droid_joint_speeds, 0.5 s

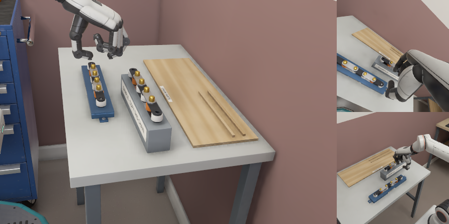R joints 9 -26 124 -7 53 -26, 481 -22 1009, 0 1 -100, 100 -1 0, 20, tips 24 38 155, 24 96 156, 9 62 105, -14 57 94, -31 55 85. Torso joints 364. Base. Camera 373 -928 1392, 28 81 -51, 96 -28 8

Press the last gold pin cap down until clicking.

done
